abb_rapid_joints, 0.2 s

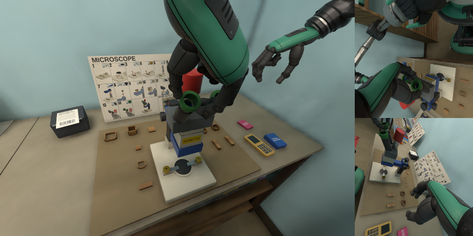R joints 128 72 -89 75 123 -95 -51, 503 -404 304, 0 0 -100, 45 89 0, 43, tips 15 18 124, 23 76 125, 6 76 125, -10 40 66, -22 39 60. L joints 132 19 -75 105 114 -77 -37, 361 -97 337, 53 4 -85, 45 83 32, 28, tips 16 -25 124, 24 -69 125, 7 -68 125, -10 -43 56, -22 -42 51. Torso joints 184. Base. Head -14 26. Camera 182 -23 442, 76 -22 -61, -24 -97 5
T_ROB_R: MoveAbsJ [128.2,72.2,-89.3,75.2,122.6,-95.3,-50.8], vmax, fine, tool0;
T_ROB_R: g_MoveTo 43.0;
T_ROB_R: Set_thumb [14.7,17.7,124.2];
T_ROB_R: Set_index [23.5,75.7,125.2];
T_ROB_R: Set_middle [6.2,75.8,124.7];
T_ROB_R: Set_ring [-10.1,40.0,65.6];
T_ROB_R: Set_little [-21.6,38.9,59.6];
T_ROB_L: MoveAbsJ [131.7,19.0,-75.2,104.6,114.1,-76.8,-37.2], vmax, fine, tool0;
T_ROB_L: g_MoveTo 28.0;
T_ROB_L: Set_thumb [15.8,-25.2,124.3];
T_ROB_L: Set_index [24.0,-68.6,125.2];
T_ROB_L: Set_middle [6.6,-67.9,124.9];
T_ROB_L: Set_ring [-9.8,-42.8,55.7];
T_ROB_L: Set_little [-21.8,-41.6,50.7];
Set_torso [183.8];
Set_base [0.0,0.0,0.0];
Set_head [-14.3,25.9];

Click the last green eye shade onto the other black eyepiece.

T_ROB_R: g_MoveTo 42.9;
T_ROB_R: Set_thumb [14.7,17.2,124.0];
T_ROB_R: Set_index [23.3,75.4,125.2];
T_ROB_R: Set_middle [6.2,76.4,124.7];
T_ROB_R: Set_ring [-10.1,40.0,65.4];
T_ROB_R: Set_little [-21.0,39.0,59.6];
T_ROB_L: MoveAbsJ [131.0,19.2,-75.4,104.7,113.9,-76.5,-37.5], vmax, fine, tool0;
T_ROB_L: g_MoveTo 13.5;
T_ROB_L: Set_thumb [17.3,-43.3,119.3];
T_ROB_L: Set_index [22.7,-60.1,123.1];
T_ROB_L: Set_middle [6.3,-58.4,121.3];
T_ROB_L: Set_ring [-9.9,-43.0,55.4];
T_ROB_L: Set_little [-21.4,-41.6,50.8];
Set_base [0.0,0.1,0.0];
Set_head [-14.2,25.9];
